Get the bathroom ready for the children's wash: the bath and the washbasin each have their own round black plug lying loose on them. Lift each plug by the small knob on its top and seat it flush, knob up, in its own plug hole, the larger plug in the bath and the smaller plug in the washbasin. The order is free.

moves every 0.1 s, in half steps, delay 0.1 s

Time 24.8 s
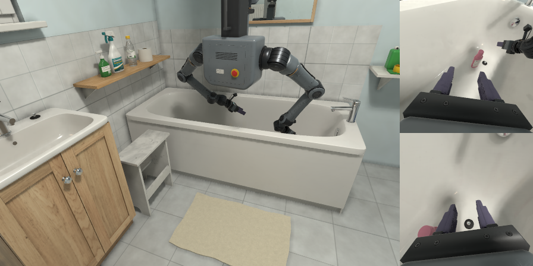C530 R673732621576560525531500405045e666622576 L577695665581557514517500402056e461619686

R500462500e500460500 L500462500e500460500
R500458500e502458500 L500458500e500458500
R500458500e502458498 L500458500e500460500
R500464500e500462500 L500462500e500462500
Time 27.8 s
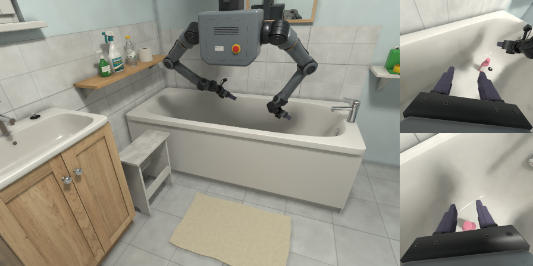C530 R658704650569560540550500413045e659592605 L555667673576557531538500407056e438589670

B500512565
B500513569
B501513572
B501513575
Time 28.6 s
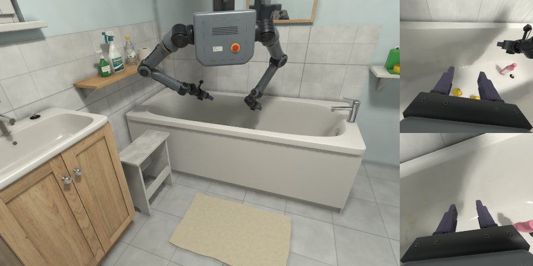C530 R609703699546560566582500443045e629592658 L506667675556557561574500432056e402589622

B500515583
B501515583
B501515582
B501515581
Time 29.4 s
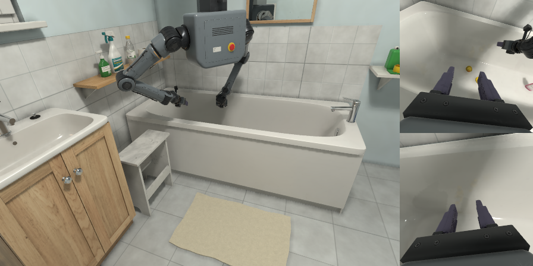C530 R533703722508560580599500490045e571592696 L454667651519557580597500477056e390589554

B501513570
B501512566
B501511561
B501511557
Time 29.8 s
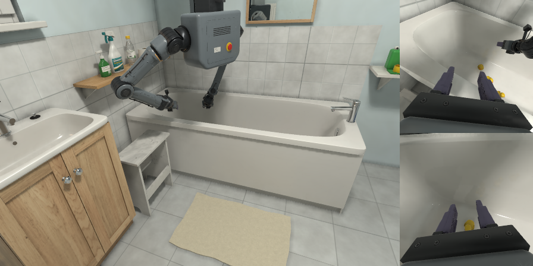C530 R499703719490560580599500512045e541592702 L437667633501557582600500498056e395589524

B500510553
B500509547
B501507542
B501506536
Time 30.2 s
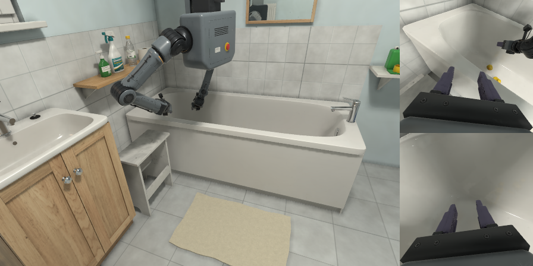C530 R474703712478560577596500528045e518592703 L427667617488557581599500515056e404589503

B500505530
B500505524
B501504518
B501502511
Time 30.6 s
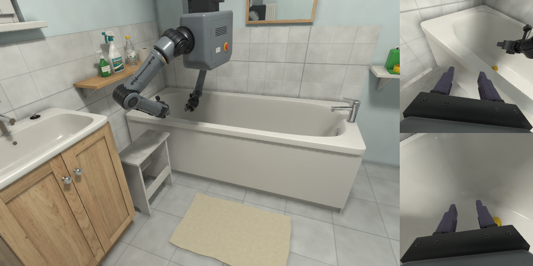C530 R460703707470560574593500537045e505592701 L423667608480557580597500524056e410589491

B500501505
hold
hold
hold
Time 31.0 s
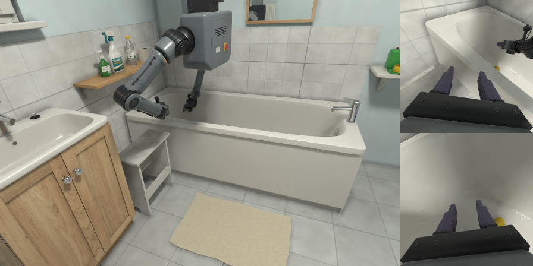C530 R457703705469560574592500539045e502592701 L422667605478557579596500526056e412589489

hold
hold
hold
L485486487500492500500
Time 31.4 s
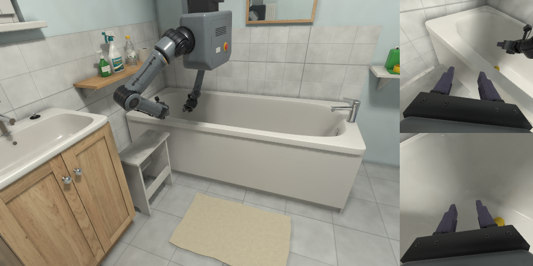C530 R457703705469560574592500539045e502592701 L422667605478557579596500526056e412589489

L465468474500484500500
L448452460500478500500
L436444451500472500500
L430440447500468500500
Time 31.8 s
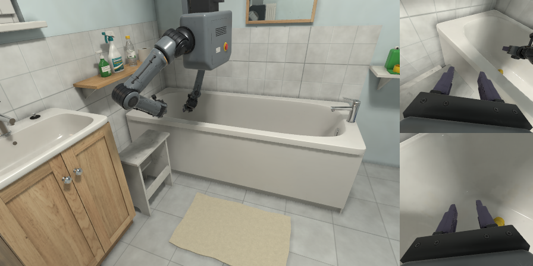C530 R457703705469560574592500539045e502592701 L415660600470557577593500536056e412584484

L426438447500466500500
L424440447500466500500
L422442444500468500500
L422444444500468500500
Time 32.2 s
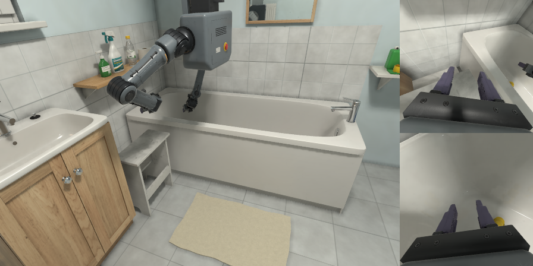C530 R457703705469560574592500539045e502592701 L399647588452557566581500559056e413574475

L420446444500468500500
L420448446500468502500
L418448446500468502500
L418452444500468500500
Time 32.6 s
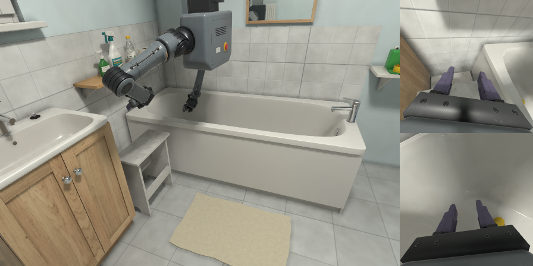C530 R457703705469560574592500539045e502592701 L381635575437557553564500577056e415563468

L416452444500468500500
L416454444500468500500
L416458444500468500500
L414460446500470500500
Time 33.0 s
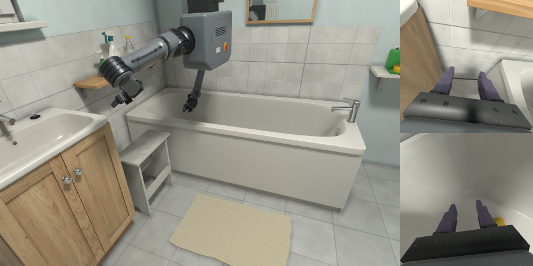C530 R457703705469560574592500539045e502592701 L363624563426557536544500590056e416552464

L414462446500470500500
L414464444500468500500
L412466444500468498500
L412468444500470498500
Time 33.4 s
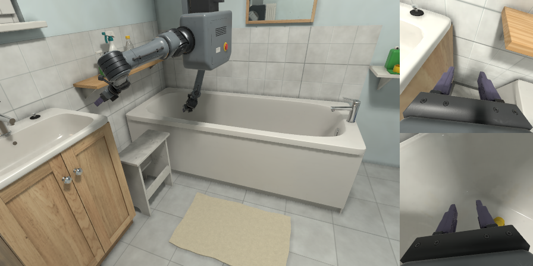C530 R457703705469560574592500539045e502592701 L344616551419556518522500598056e416547463

L412470444500470500500
L412474446498470500500e469508527
L410474446498470498500
L408476448500470500500
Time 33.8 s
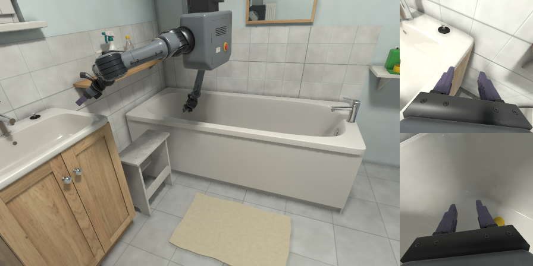C530 R457703705469560574592500539045e502592701 L324609538418557499499500600056e411548467

L410480448500470500500
L412482448500472500500
L410484450500472500500
L412488450498472500500
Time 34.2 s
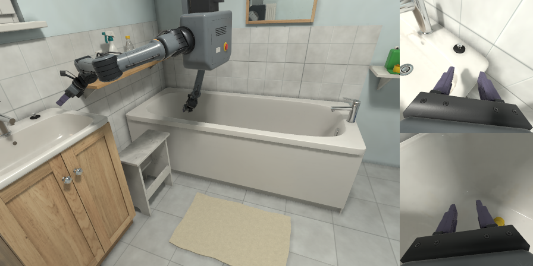C530 R457703705469560574592500539045e502592701 L304604526420557481476499597056e404551475

L418490454498474500500
L436492465500480500500
L457494478500488500500
L478498489498494502500
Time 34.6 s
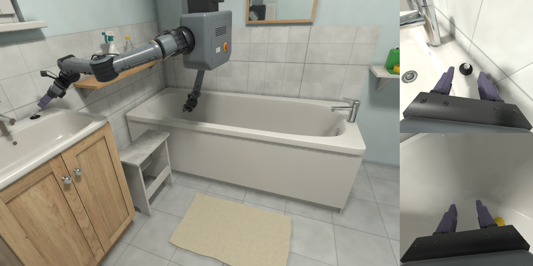C530 R457703705469560574592500539045e502592701 L287601516426558466458499591056e396554486

hold
L500500500500500500500
hold
hold
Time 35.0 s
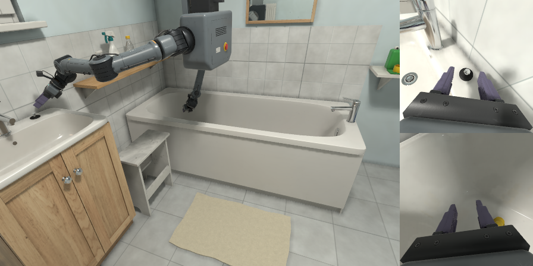C530 R457703705469560574592500539045e502592701 L284601515427557464456500590056e395555489

hold
hold
L488514497500500500494
L474526495500500500486
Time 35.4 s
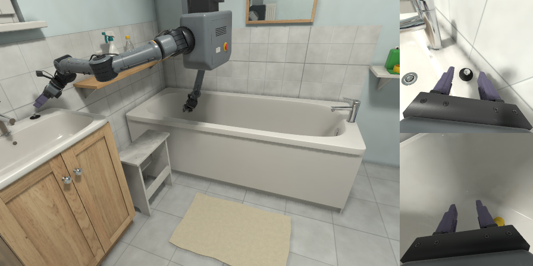C530 R457703705469560574592500539045e502592701 L284601515427557464456500590056e395555489

L468532493
L470532493
L476528493
L482522493
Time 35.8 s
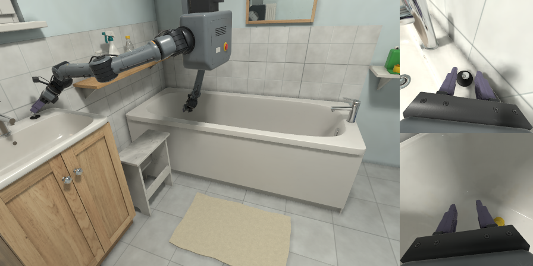C530 R457703705469560574592500539045e502592701 L277608513427558464456500590042e393556493

L486520493
L488518493
L494510498
L498504500
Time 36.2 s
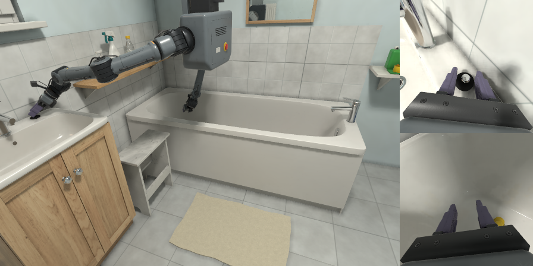C530 R457703705469560574592500539045e502592701 L274613511427558464456500590042e392558496

hold
L500500500500500500460
L500498500500500500460
L500498500500500500460
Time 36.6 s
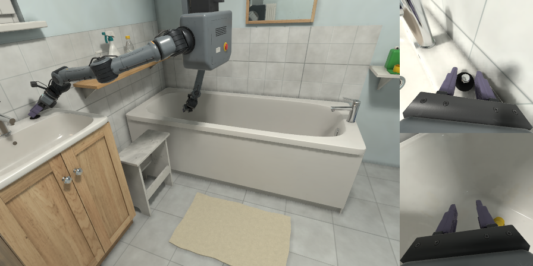C530 R457703705469560574592500539045e502592701 L274613512427557464456500590042e391558496

L500500500500500500463
hold
hold
L502490500
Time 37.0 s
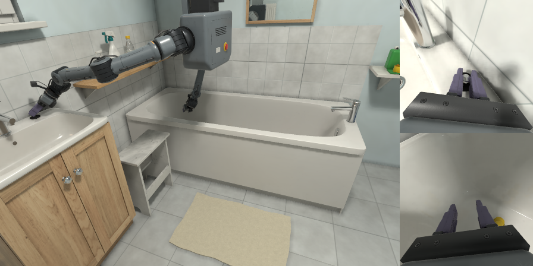C530 R457703705469560574592500539045e502592701 L274613512427557464456500590019e391558496

L506472502
L508458504
L508456504
L506468502
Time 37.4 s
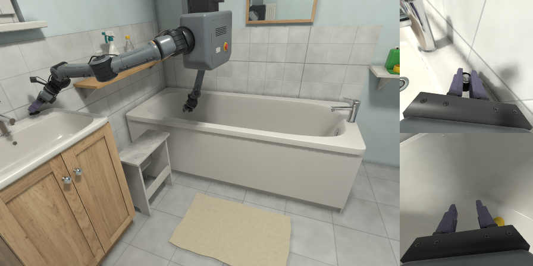C530 R457703705469560574592500539045e502592701 L275606512426557464456500590019e392556494

L502486500
hold
hold
L515494483500498500500
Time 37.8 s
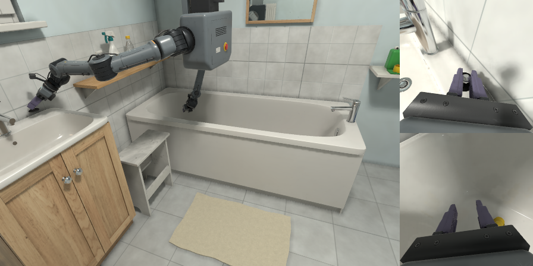C530 R457703705469560574592500539045e502592701 L276603512427558464456500590019e392555493

L532486461500496500500
L547486438500492500500
L558492423500488500500e535478442
L560504415500486500500
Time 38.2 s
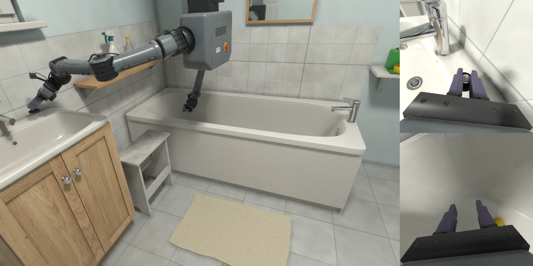C530 R457703705469560574592500539045e502592701 L284601502428557461452500588019e396554486

L556520412500486500500
L552538414498484500500
L546550418500484500500
L540562422500486500500
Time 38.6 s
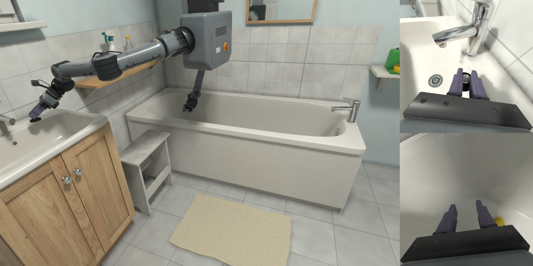C530 R457703705469560574592500539045e502592701 L296606484433557452442500582019e405550474

L533568425500488500500
L527574429500488498500
L523576431500486500500
L519578435500488500500
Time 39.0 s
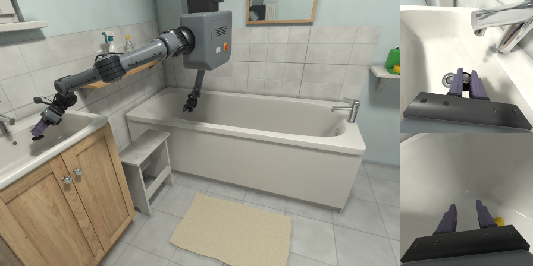C530 R457703705469560574592500539045e502592701 L303622467438557446434500575019e409551469

L515576441500490500500
L506570454500492500500
L495562472
L491548486
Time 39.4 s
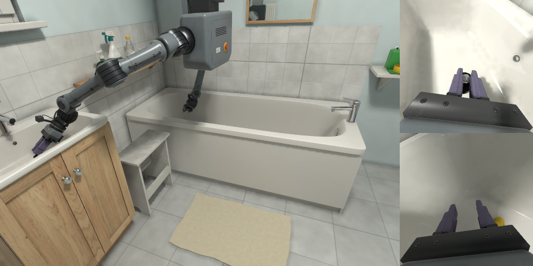C530 R457703705469560574592500539045e502592701 L305639455442557442429500570019e409556471

L492536494
L496526496
L498520496
L498516498
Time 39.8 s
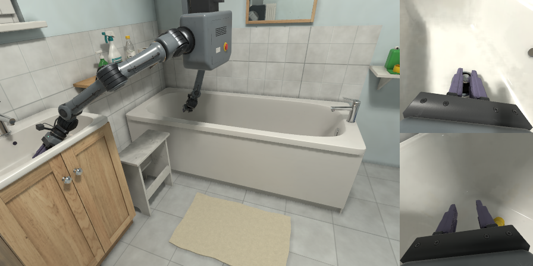C530 R457703705469560574592500539045e502592701 L304646453442557442429500570019e407561475

L498514500
L500510500
hold
hold
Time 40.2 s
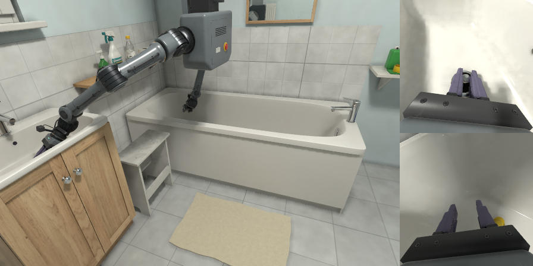C530 R457704705469560574592500539045e502592701 L304647453442557442429500570019e406563476

hold
L498506500
L498502498500500500526
hold
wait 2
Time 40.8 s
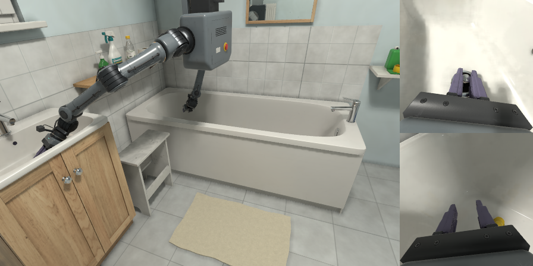C530 R457703705469560574592500539045e502592701 L304648453442557442429500570026e406563476

hold
hold
L502496504
L508480510
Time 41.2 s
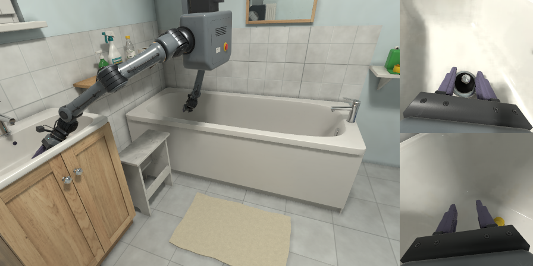C530 R457703705469560574592500539045e502592701 L303648453442557442429500570045e406563476

L515460517
L523448519
L525442523500500500513
L529430529
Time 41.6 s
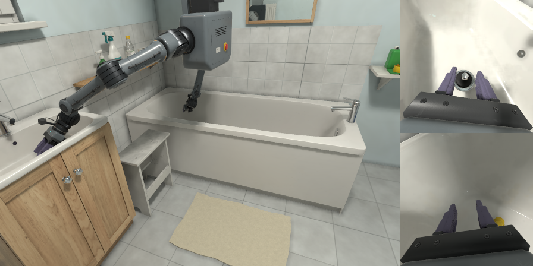C530 R457703705469560574592500539045e502592701 L307639457442557442429500570045e409558471

L531418531500500498525
L531414531
L531418531500500500527
L525434525
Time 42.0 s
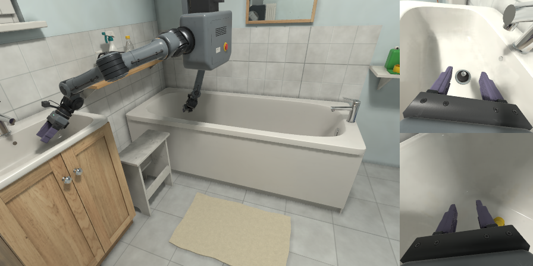C530 R457703705469560574592500539045e502592701 L314621464442557442429500571070e413549465

L517454517
L508476508
hold
hold
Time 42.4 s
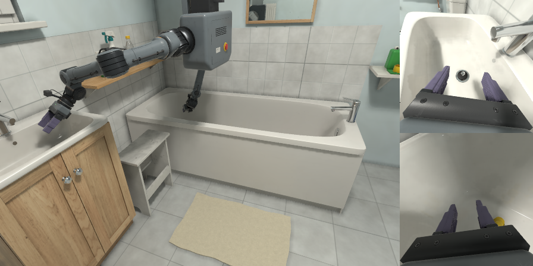C530 R457703705469560574592500539045e502592701 L317612467442557442429500571076e415545463

hold
hold
hold
hold
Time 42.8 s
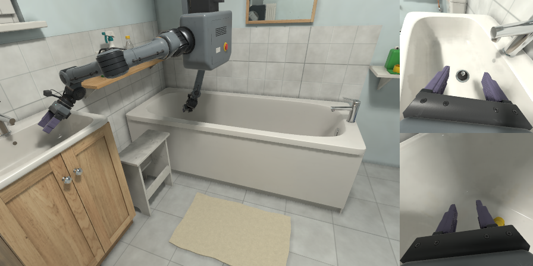C530 R457703705469560574592500539045e502592701 L317612467442557442429500571076e415545464

hold
hold
hold
hold
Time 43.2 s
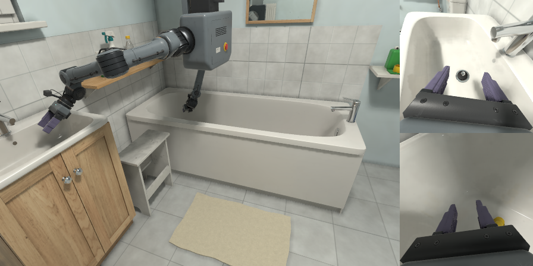C530 R457703705469560574592500539045e502592701 L317612467442557442429500571076e415545464

done
